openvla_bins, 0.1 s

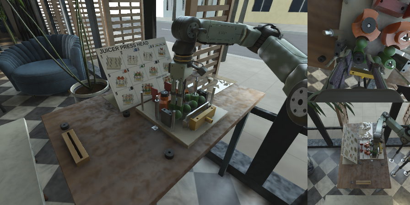R 101 -18 591, 1 84 54, 55 -46 70, 39. Base. Camera 422, -1 -84 -54

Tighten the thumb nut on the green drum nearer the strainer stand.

128 128 128 128 114 119 83 128 128 128
